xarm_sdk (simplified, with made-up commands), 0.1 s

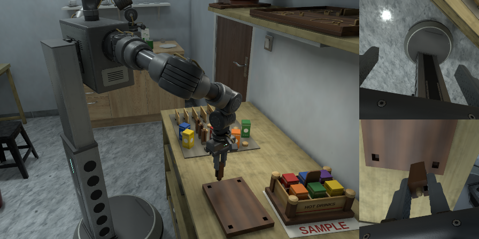R 236 -617 132, 0 1 -100, -100 5 0, 23. L 338 189 421, 0 0 -100, 0 -100 0, 110. Base. Camera -393 -1201 770, 53 71 -46, 79 -61 -2
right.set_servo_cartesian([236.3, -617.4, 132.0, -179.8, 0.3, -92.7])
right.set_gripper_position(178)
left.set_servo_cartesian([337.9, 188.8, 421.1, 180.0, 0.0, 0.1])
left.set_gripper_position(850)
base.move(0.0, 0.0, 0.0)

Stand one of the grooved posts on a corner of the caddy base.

right.set_servo_cartesian([216.0, -646.5, 131.7, -179.9, -0.2, -111.2])
right.set_gripper_position(1)
left.set_servo_cartesian([337.8, 189.0, 420.8, 180.0, 0.0, 0.1])
